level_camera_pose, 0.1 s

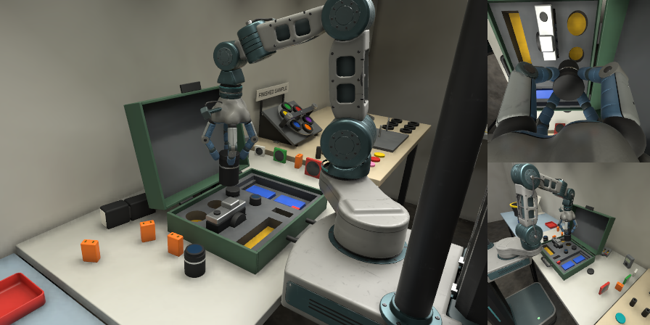R -25 362 941, 0 100 1, -15 -1 99, 51, tips 0 -35 157, 35 0 157, 0 35 157, -35 0 157. Base. Camera 563, 1 38 93, 100 -4 0
R494591485500600501485499599051t500500500i500500500m500500500r500500500 B500500500

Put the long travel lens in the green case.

R484594477500600500485500599037t500510497i482500493m500482494r518500493
